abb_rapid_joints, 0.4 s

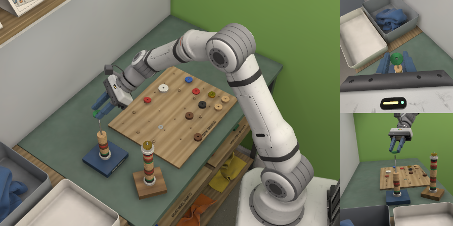R joints 29 30 104 72 46 62, 658 -158 1069, 63 43 -64, 57 -82 1, 31. Torso joints 546. Base. Camera 242 740 2175, 13 -64 -76, -98 -20 0
MoveAbsJ [29.2,29.8,104.4,72.0,46.2,62.4], vmax, fine, tool0;
g_MoveTo 30.7;
Set_torso [545.9];
Set_base [0.0,0.0,0.0];

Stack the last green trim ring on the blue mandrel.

MoveAbsJ [29.2,30.6,104.8,72.9,45.9,60.9], vmax, fine, tool0;
g_MoveTo 1.4;
